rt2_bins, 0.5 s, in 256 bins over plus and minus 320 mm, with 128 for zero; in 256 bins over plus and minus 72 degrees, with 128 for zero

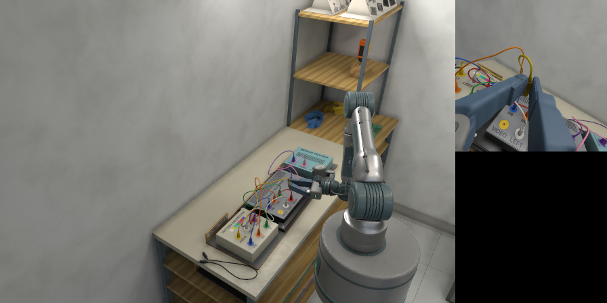R 337 -313 243, 99 -8 -11, -7 -99 14, 8. Base. Camera 174 1082 1325, 26 -79 -55, -95 -30 -2

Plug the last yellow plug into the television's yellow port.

0 127 129 88 136 121 121 237 128 128 128
